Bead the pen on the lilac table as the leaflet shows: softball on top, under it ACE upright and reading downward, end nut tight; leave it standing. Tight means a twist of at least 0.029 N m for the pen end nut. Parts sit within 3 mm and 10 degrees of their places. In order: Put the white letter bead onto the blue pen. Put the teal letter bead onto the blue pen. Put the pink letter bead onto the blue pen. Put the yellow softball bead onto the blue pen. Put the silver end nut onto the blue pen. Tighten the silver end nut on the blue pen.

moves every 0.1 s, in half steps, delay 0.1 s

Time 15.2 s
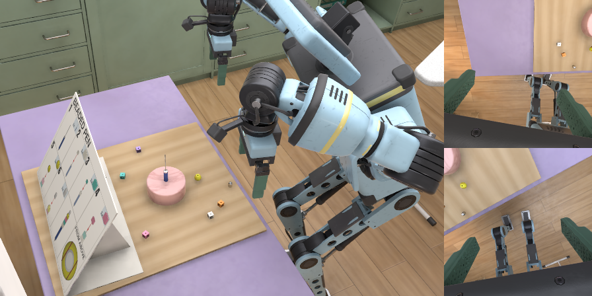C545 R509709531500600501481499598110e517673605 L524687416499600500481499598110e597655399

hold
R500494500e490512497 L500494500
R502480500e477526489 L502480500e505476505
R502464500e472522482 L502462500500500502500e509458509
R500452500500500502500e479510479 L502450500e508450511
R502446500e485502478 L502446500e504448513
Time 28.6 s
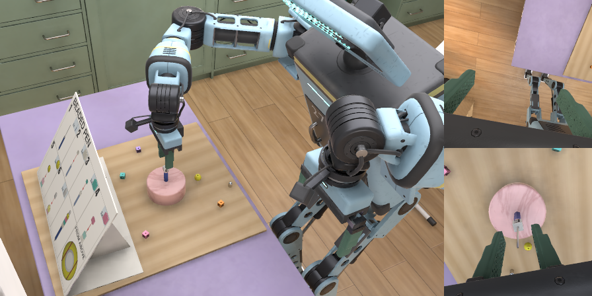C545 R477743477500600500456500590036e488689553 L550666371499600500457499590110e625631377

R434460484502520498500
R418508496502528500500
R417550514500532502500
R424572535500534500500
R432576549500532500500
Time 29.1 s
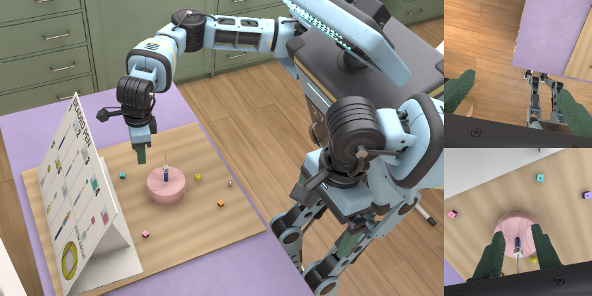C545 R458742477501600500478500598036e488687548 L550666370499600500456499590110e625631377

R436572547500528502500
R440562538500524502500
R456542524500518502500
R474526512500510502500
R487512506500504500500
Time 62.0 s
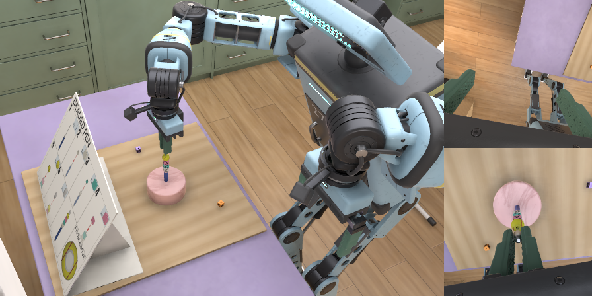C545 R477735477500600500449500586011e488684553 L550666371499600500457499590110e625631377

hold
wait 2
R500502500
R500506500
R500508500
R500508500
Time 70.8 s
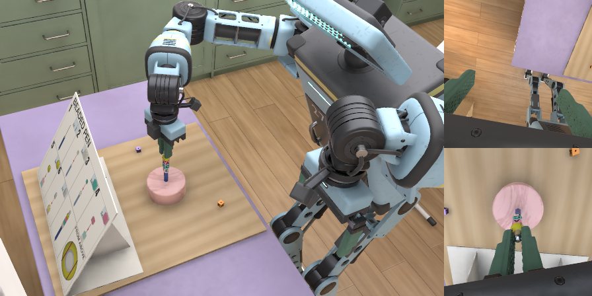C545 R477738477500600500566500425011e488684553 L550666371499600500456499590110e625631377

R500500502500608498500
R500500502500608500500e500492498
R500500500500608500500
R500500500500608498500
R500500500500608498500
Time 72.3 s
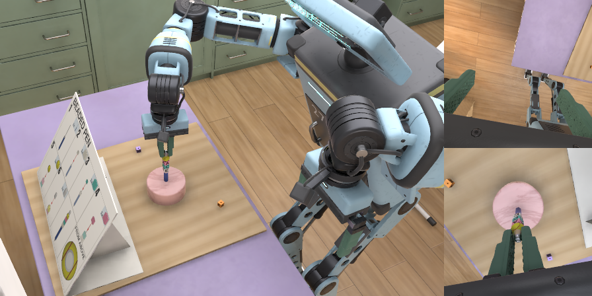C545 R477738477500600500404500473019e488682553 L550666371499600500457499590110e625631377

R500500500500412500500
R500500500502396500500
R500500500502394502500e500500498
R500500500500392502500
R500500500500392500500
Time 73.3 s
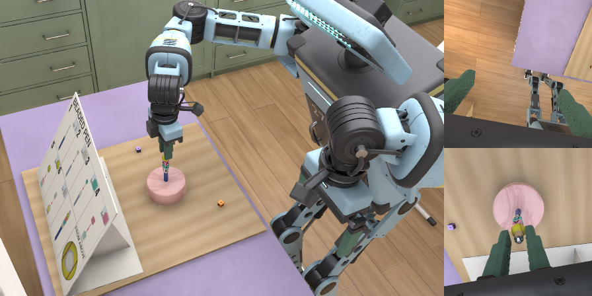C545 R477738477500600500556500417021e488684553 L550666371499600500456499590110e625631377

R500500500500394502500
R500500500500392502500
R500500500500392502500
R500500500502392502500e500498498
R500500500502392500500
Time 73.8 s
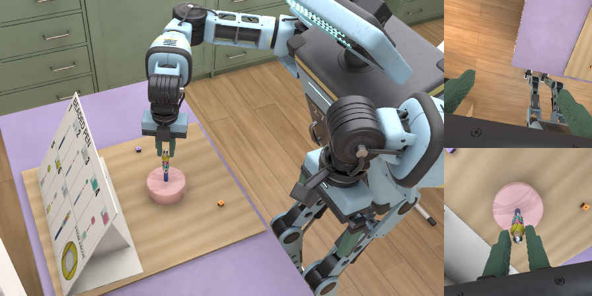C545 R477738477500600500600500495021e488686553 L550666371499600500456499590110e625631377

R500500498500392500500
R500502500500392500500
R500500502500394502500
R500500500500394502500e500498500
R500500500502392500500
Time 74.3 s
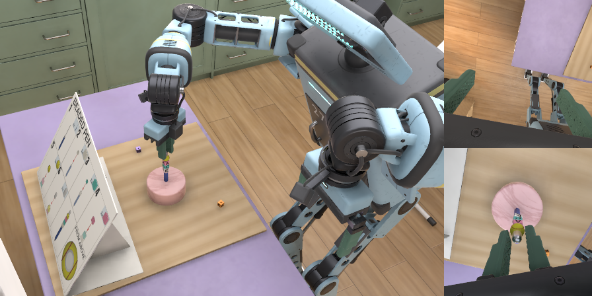C545 R477738477500600500548500588021e488686553 L550666371499600500457499590110e625630377

R500498500502392500500
R500500500500392500500
R500500500500400502479
R500500500500436502500
R500500500500482500500
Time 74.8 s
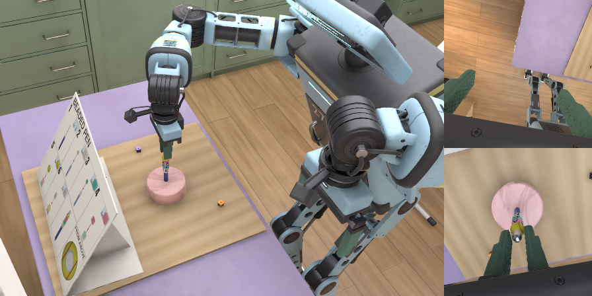C545 R477738477500600500455500589012e488687553 L550666371499600500457499590110e625630377

R500500500500540498500e500492500
R500500500500586498500
R500500500500606500500
R500500500500610500500
R500500500500608500500
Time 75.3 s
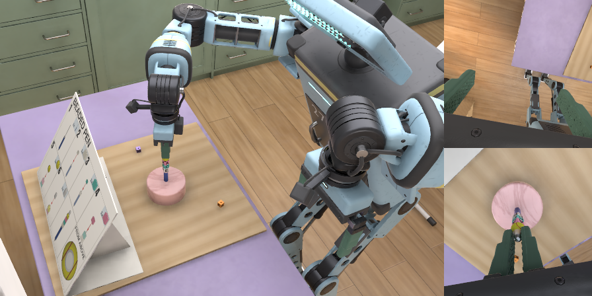C545 R477738477500600500513500599011e488686553 L550666370499600500456499590110e625631377

R500500500500608500500e500494500
R500500502500608498500
R500500502500608498500
R500500502500608500500
R500500500500608500500e500492498
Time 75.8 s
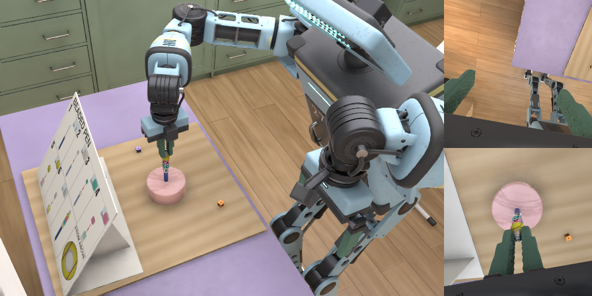C545 R477738477500600500592500539011e488686553 L550666370499600500457499590110e625631377

R500500500500610498500
R500500500500608498500
R500500500500608500500
R500502500500608500500
R500502500500608498500e502492502
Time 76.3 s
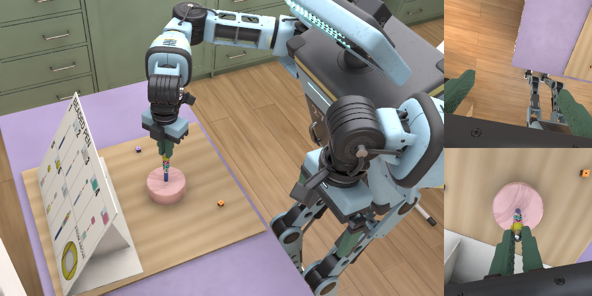C545 R477738476500600500581500441011e488685553 L550666371499600500457499590110e625631377

R500502502500608498500
R500502502500608498500
R500502500502608498500
R502502500502608498500
R502502502500608500500e500490498
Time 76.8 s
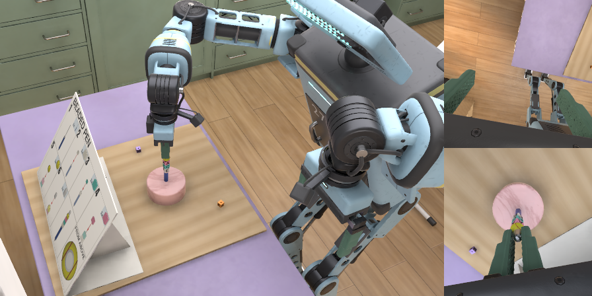C545 R477738476500600499501499400011e488684553 L550666371499600500456499590110e625631377

R500502502500610500500
R500502500500608498500
R500502500500608498500
R500502500500600498500
R500502500500562498500
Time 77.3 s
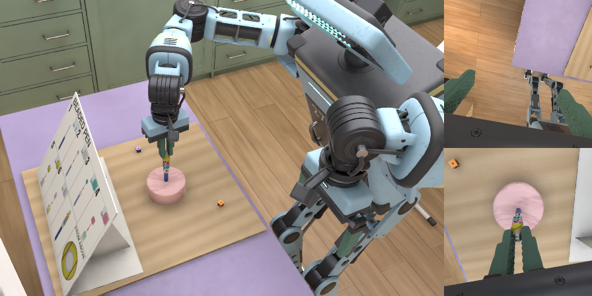C545 R477738476500600499410499457011e488682553 L550666371499600500457499590110e625631377

hold
R500502502502504500500
hold
hold
R500500500500496498510
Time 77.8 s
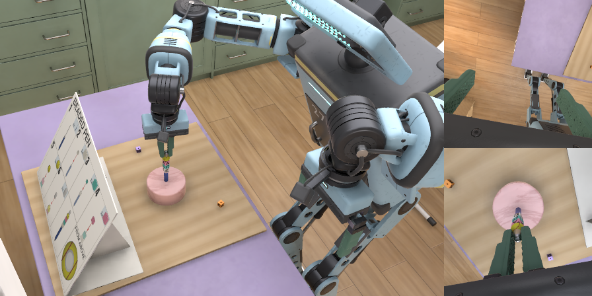C545 R477738477500600500403500475011e488682553 L550666371499600500456499590110e625631377

R500500498500486498509
R500500498502450500500
R500500500500412500500e500498498
R500500500500396500500
R498498500500394502500
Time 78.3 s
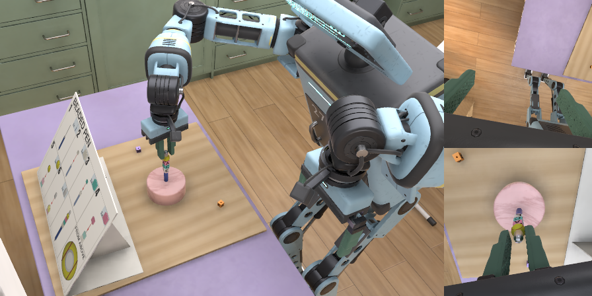C545 R477738477501600500425501434020e488683552 L550666371499600500457499590110e625631377

R500500500500392502500
R500500500500392500500
R500500500500392500500
R500500500500394502500e500500502
R500500500500394502500
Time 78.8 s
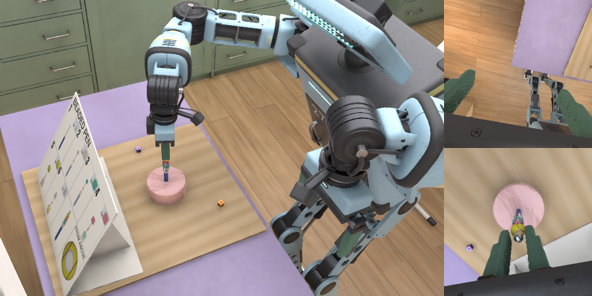C545 R477738476501600500518500402020e488684552 L550666371499600500456499590110e625630377

R500500500500392500500
R500500500500392500500
R500500500500392500500
R500500500500392500500e500498500
R500500500500392502500
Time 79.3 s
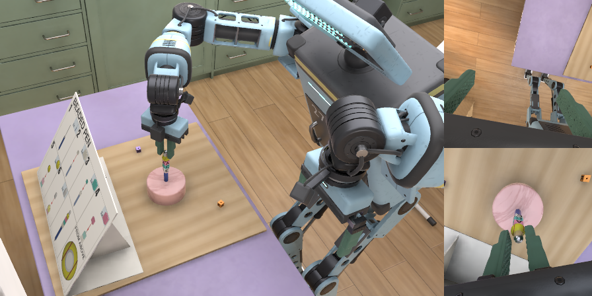C545 R477738477501600500593499464020e488685552 L550666371499600500457499590110e625631377

R500500500500392502500
R500500500500392500500
R500500500500394500500
R500500500500394500500
R500500500500392500500e500498500
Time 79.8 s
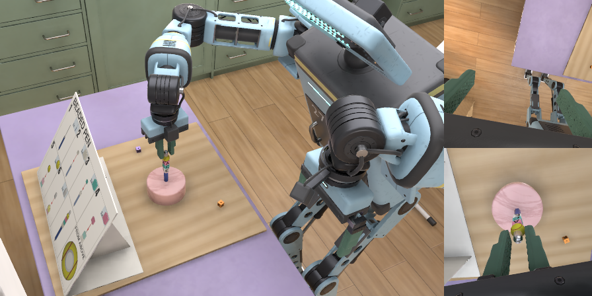C545 R477738477500600500579500561020e488686552 L550666371499600500457499590110e625631377

R500500500500392500500
R500500500500392500500
R500502500500392500500
R500500500500392502500
R500500500500400502480e500498500
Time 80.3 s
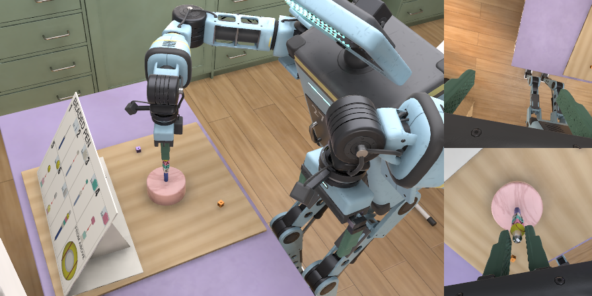C545 R477738477501600500488500599020e488687552 L550666371499600500457499590110e625631377

R500500500500436500500
R500500500500484500500
R500500500500540500500
R500500500500584500500
R500500500500602498500
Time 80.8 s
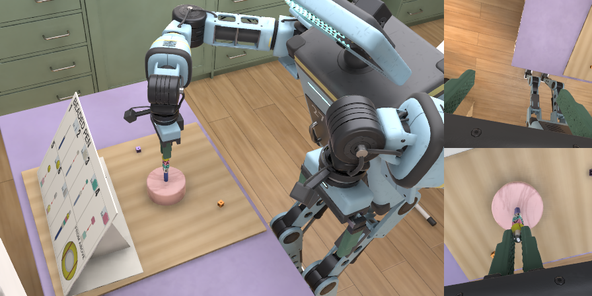C545 R477738477500600500472500596011e488687553 L550666371499600500456499590110e625631377

R500500500500606498500e500496498
R500500500500606500500
R500500500500606500500
R500500502500606500500e500494500
R500500502502606498500
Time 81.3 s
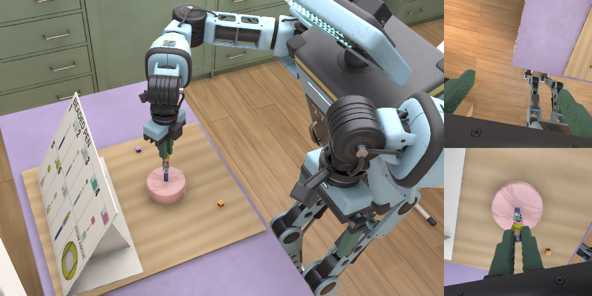C545 R477738476500600500566500575011e488687553 L550666371499600500456499590110e625631377

R500500502502606498500
R500500500500606500500
R502500500500606500500
R500500500500606498500e500492498
R500500500500604498500
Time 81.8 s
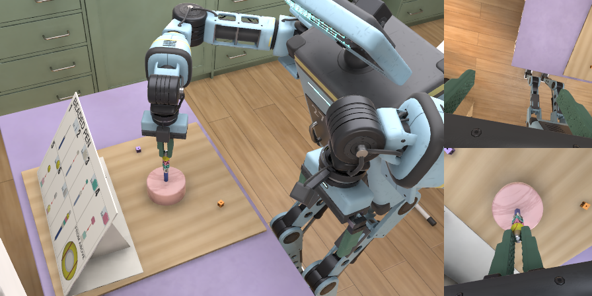C545 R477738476500600500599500483011e488686553 L550666371499600500456499590110e625631377

R500500500500606500500
R500500500502606500500
R500500500500606498500
R500500500500606498500e502488502
R500500502500604500500
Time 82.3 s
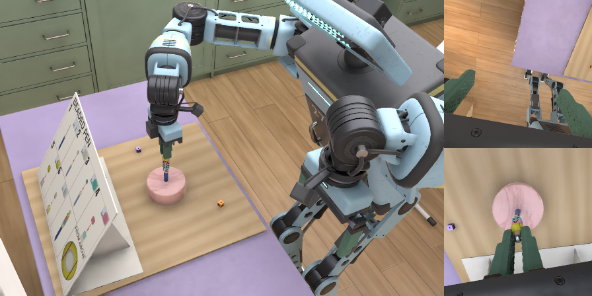C545 R477738476500600500547500412011e488685553 L550666370499600500456499590110e625631377

R500500500502606500500
R500500500502606498500
R500500500500606498500
R500498502500604500500
R502498502500590500500
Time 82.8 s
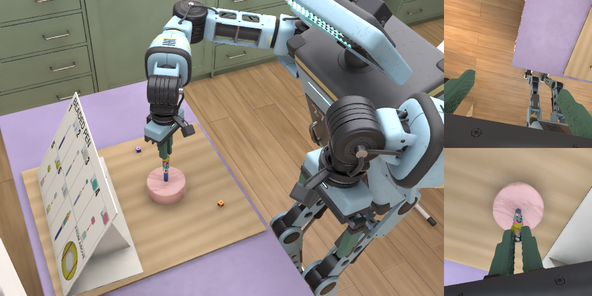C545 R477738476500600500442500419011e488683553 L550666370499600500456499590110e625631377

R502498500500576498500
R500500500500570498500e501490496
R500500500502564498500
R502500500502540500500
hold
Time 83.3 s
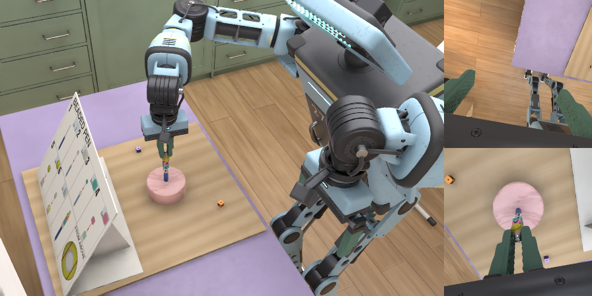C545 R477738476500600500404500473011e488682552 L550666371499600500456499590110e625631377

hold
hold
R500500502500500498525
hold
R500498500500500500500
hold
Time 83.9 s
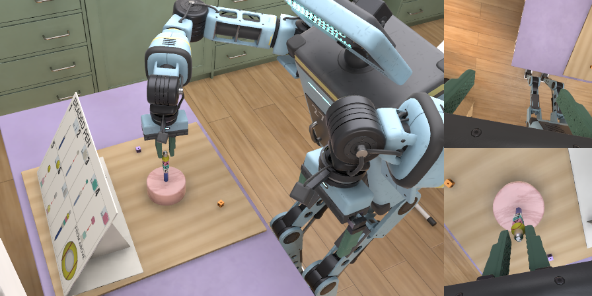C545 R477738477501600500403501475021e488682552 L550666370499600500456499590110e625631377

R500500500
hold
R500494500
R500482500
R502462500
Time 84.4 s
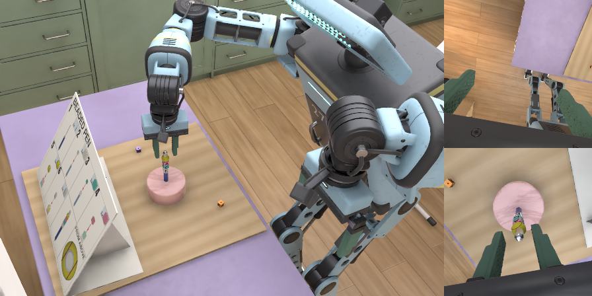C545 R477738477500600500403501475036e488681552 L550666371499600500457499590110e625631377

R504438503
R516422513
R536420528
R549426538
R551438540
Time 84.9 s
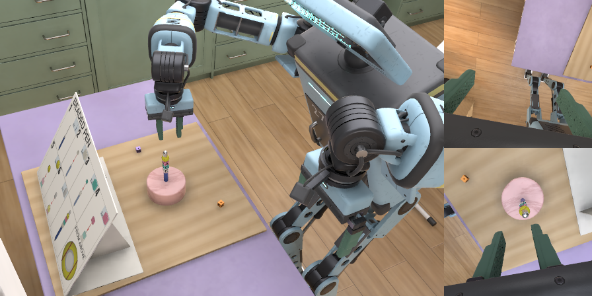C545 R479723478500600500403500475036e490674556 L550666370499600500456499590110e625631377

R543454535
R529470522
R514484512
hold
hold
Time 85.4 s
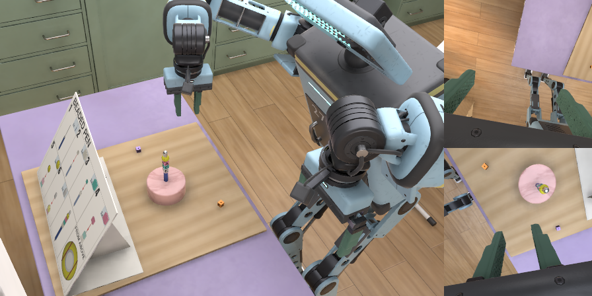C545 R490709487500600500403500475036e492669563 L550666371499600500456499590110e625631377

hold
hold
hold
hold
hold
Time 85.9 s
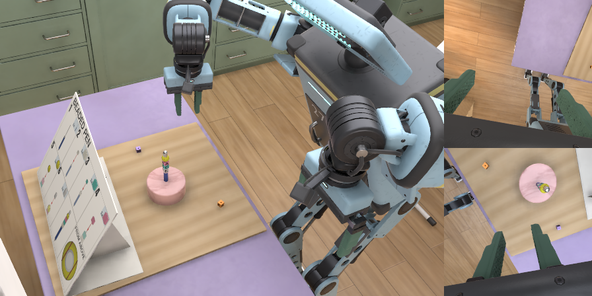C545 R491709487500600500403500475036e492669563 L550666371499600500456499590110e625631377

hold
hold
hold
hold
hold
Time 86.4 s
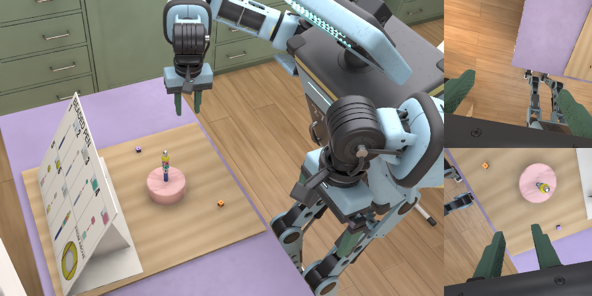C545 R490709487500600500403500475036e492669563 L550666371499600500456499590110e625631377

done
